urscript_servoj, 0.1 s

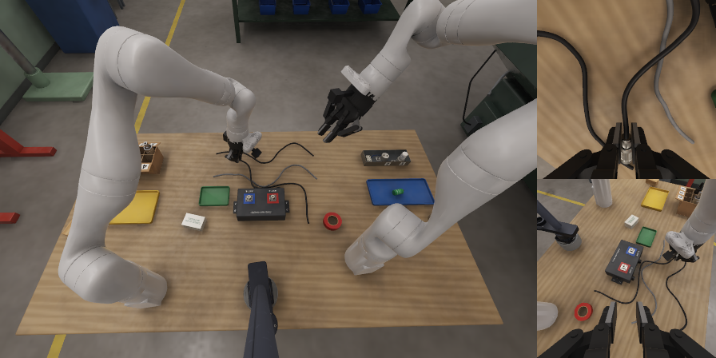R joints -57 17 -54 106 -20 76 115, 354 -243 1123, -15 55 -82, 97 26 0, 24. L joints 37 46 -3 88 13 46 82, 498 28 870, 9 10 -99, -76 65 0, 11. Camera -92 -10 1632, 52 -7 -85, -14 -99 0
servoj([-0.9982, 0.2905, -0.9441, 1.8573, -0.3514, 1.3292, 2.0094]) # right
rq_move(184) # right
servoj([0.6520, 0.8116, -0.0444, 1.5376, 0.2328, 0.8014, 1.4331]) # left
rq_move(222) # left

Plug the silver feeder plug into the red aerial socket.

servoj([0.5829, 0.7528, -0.0961, 1.4843, 0.1675, 0.9092, 1.5175]) # left
rq_move(254) # left
